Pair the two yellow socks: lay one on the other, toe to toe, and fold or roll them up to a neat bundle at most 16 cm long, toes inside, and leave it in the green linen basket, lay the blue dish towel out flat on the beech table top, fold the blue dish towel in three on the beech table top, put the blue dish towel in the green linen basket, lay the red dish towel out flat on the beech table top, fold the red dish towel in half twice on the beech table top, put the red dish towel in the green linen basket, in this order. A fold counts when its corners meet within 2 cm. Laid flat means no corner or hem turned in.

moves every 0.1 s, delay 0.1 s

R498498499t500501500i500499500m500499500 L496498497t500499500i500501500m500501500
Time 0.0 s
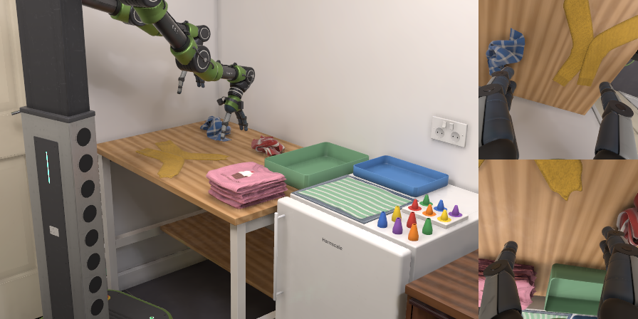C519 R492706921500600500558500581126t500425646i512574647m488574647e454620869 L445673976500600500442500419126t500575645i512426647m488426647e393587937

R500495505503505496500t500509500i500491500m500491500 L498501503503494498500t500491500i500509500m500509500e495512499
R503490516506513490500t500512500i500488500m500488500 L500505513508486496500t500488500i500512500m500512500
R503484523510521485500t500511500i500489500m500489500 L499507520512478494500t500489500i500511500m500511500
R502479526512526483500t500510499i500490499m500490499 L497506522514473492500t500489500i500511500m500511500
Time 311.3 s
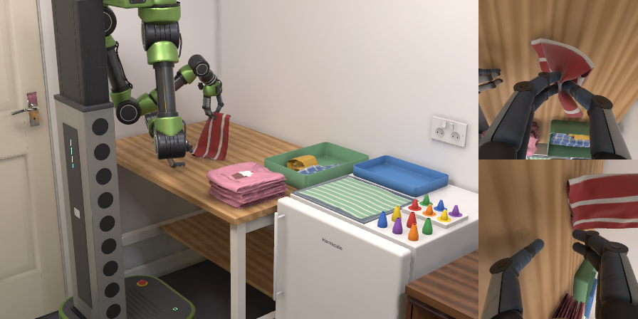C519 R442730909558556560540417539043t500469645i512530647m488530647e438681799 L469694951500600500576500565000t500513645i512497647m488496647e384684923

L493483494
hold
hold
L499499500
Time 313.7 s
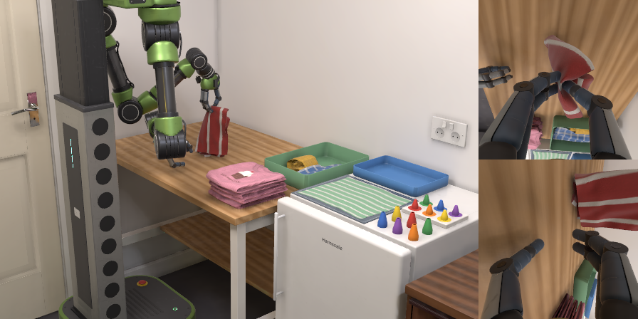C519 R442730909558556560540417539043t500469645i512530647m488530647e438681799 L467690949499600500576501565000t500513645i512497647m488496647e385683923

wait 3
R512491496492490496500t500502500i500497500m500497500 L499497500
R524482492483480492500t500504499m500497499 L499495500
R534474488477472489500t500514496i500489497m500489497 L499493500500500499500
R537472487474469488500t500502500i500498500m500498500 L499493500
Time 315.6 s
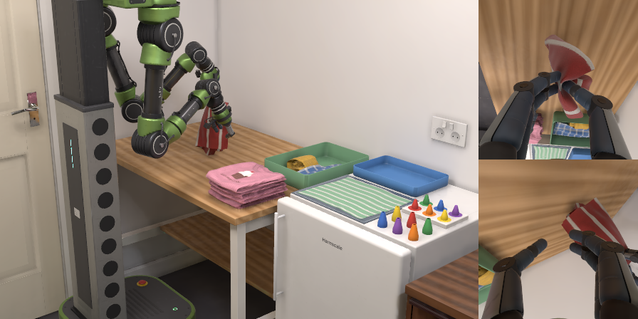C519 R484700907495576565423456546033t500474645i512525647m488525647e422686822 L467683949500600500576500565000t500513645i512497647m488496647e389682924

R534482518511460488500 L499495499
R532484520515461487500 L498495499
R529487523518462487500 L499496499
R527489526519463488500 L499496500
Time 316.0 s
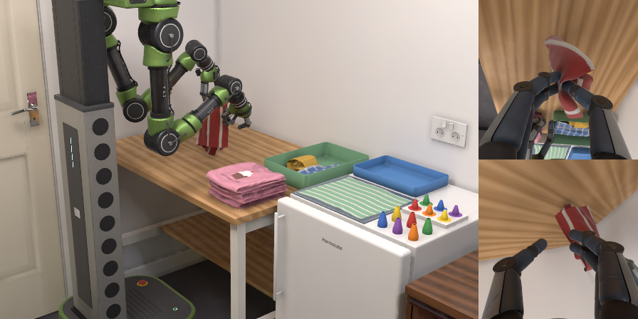C519 R495695913474570567407463502033t500474645i512525647m488525647e431686831 L467682949500600500576500565000t500513645i512497647m488496647e390682924

R526491528519463488500 L499496500
R524491527519465489500 L499496500
R518493519514474491500
R510495510
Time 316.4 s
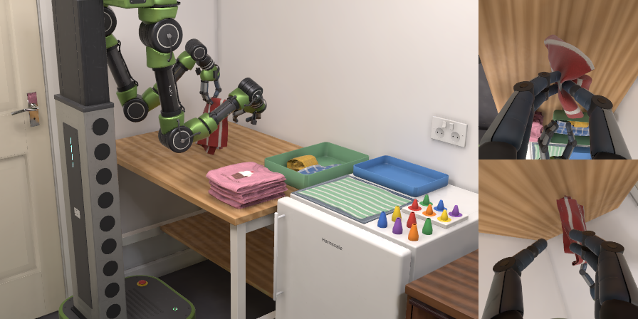C519 R503692922454561565412478458033t500474645i512525647m488525647e444685838 L467681949500600500576500565000t500513645i512497647m488496647e391682924

hold
hold
hold
hold
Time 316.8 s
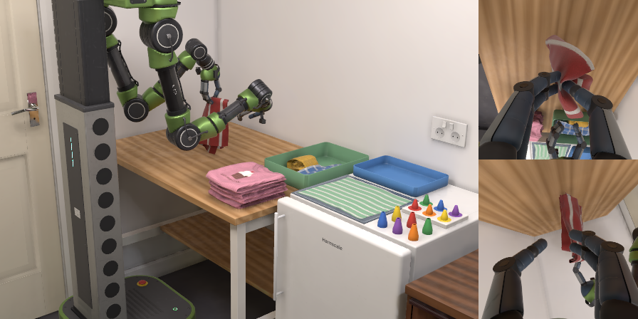C519 R505691923451559564415484450033t500474645i512525647m488525647e446685839 L467680949500600500576500565000t500513645i512497647m488496647e391682924

hold
hold
L499499500
hold
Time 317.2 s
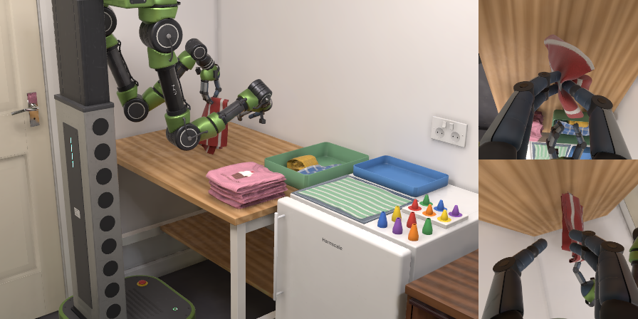C519 R505691923451559564415484450033t500474645i512525647m488525647e446685839 L468680949500600500576500565000t500513645i512497647m488496647e391682924

hold
hold
hold
hold
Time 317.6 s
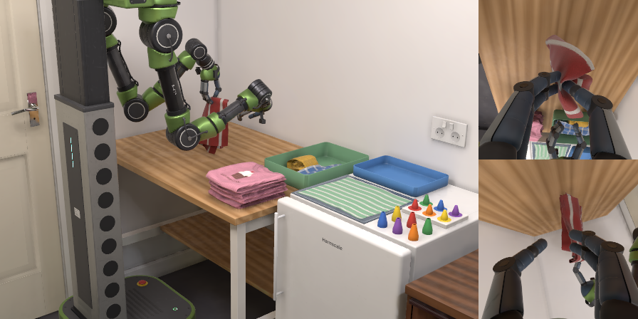C519 R505691923451559564415484450033t500474645i512525647m488525647e446685839 L467680949500600500576500565000t500513645i512497647m488496647e391682924

hold
hold
hold
hold
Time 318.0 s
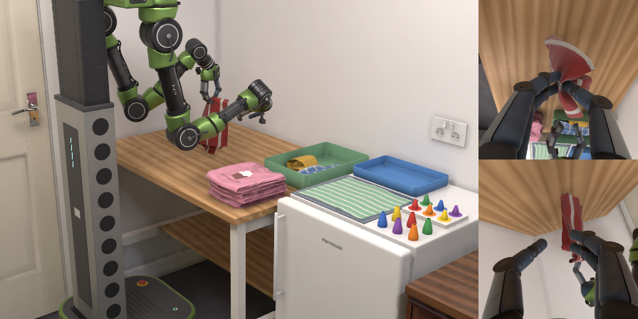C519 R505691923451559564415484450033t500474645i512525647m488525647e446685839 L467680949500600500576500565000t500513645i512497647m488496647e391682924

hold
hold
hold
hold
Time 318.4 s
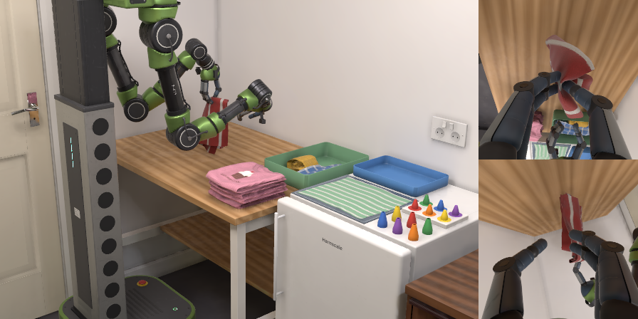C519 R505691923451559564415484450033t500474645i512525647m488525647e446685839 L467680949500600500576500565000t500513645i512497647m488496647e391682924

hold
hold
hold
hold
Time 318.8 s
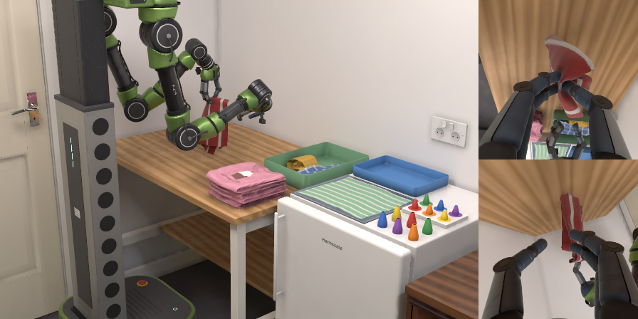C519 R505691923451559564415484450033t500474645i512525647m488525647e446685839 L467680949500600500576500565000t500513645i512497647m488496647e391682924

hold
hold
hold
hold
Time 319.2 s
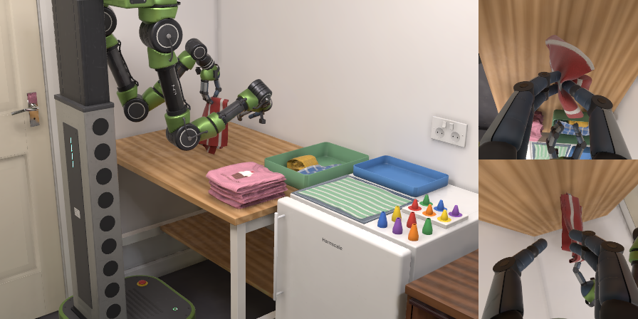C519 R505691923451559564415484450033t500474645i512525647m488525647e446685839 L467680949500600500576500565000t500513645i512497647m488496647e391682924

R499496500 L499496500
R499490500e501491501 L499490500e501491500
R499480500e501482501 L499481500e501482500
R499472500e502474501 L499472500e502474501
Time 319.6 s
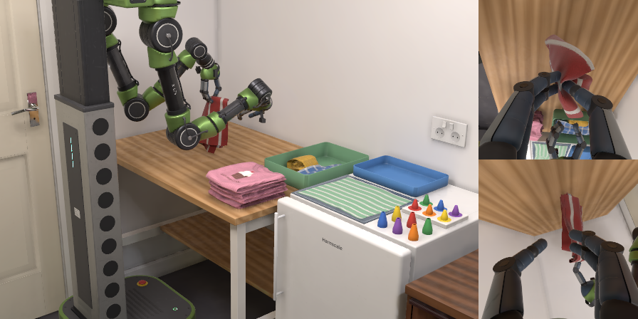C519 R505688923451559564415484450033t500474645i512525647m488525647e446682839 L468678950500600500576500565000t500513645i512497647m488496647e391680924

R498467499e502472501 L498467499e503471501
R498468499e502472501 L498468499e503471501
R499470500e502472501 L499470500e501472501
R499472500e501472501 L499472500e501472500
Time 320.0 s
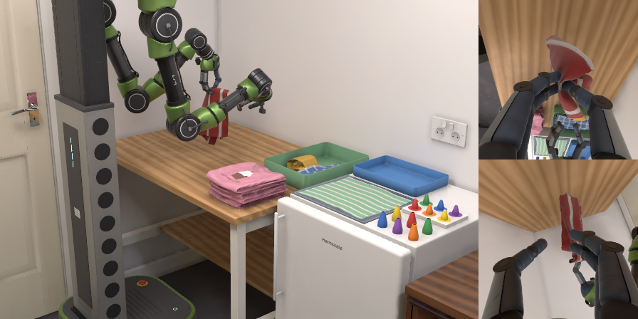C519 R505678923451559564415484450033t500474645i512525647m488525647e446674839 L467668949500600500576500565000t500513645i512497647m488496647e392670924

R499472500e501472500 L499472500e500472500
R499475500e500472500 L499475500e498473500
R499481500e499476499 L499481500e496477499
L498490499
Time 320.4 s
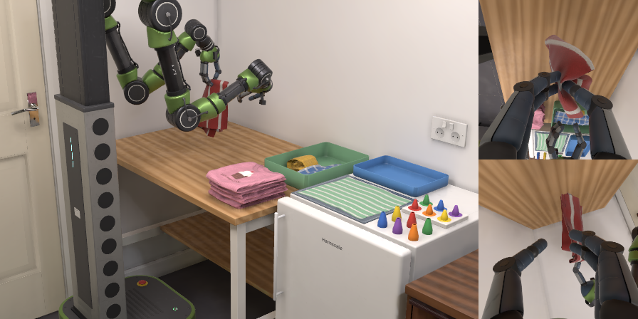C519 R505670923451559564415484450033t500474645i512525647m488525647e446665839 L468660950500600500576500565000t500513645i512497647m488496647e392662924

hold
hold
hold
R499499499
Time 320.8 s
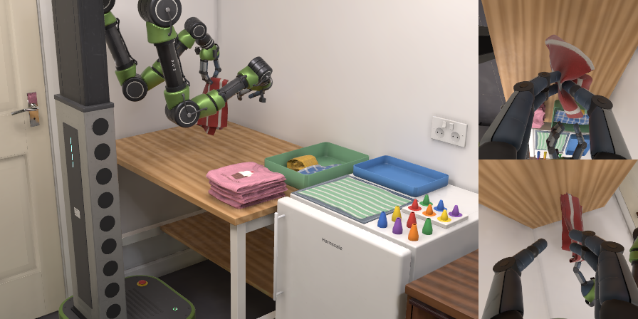C519 R505669924451559564415484450033t500474645i512525647m488525647e446663839 L467659949500600500576500565000t500513645i512497647m488496647e391660924

hold
R495507501501499503500t500499500i500501500m500501500
R488523505502496509500 L499499500
R481539509503493515500
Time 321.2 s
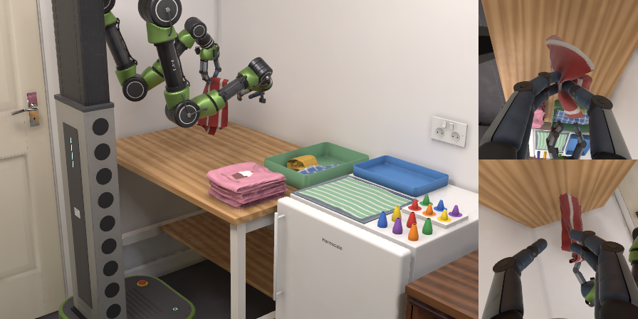C519 R504672924448557564416481449035t500473645i512525647m488525647e446663839 L467659949500600500576500565000t500513645i512497647m488496647e391660924

R477549511503492519500
R475553512503491520500
R474554512503491520500 L499499500
R477546510503492517500
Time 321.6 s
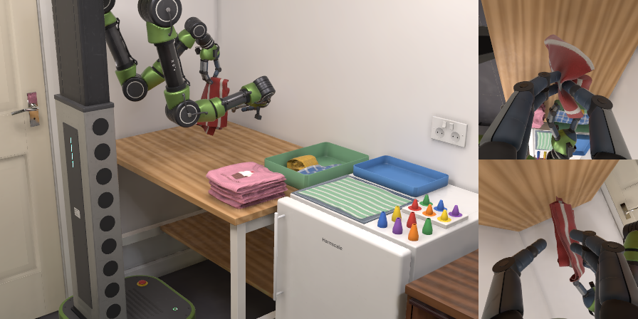C519 R496688928431542560427466440035t500473645i512526647m488526647e447663840 L468659950500600500576500565000t500513645i512497647m488496647e391660924

R484530506502495511500
hold
hold
hold
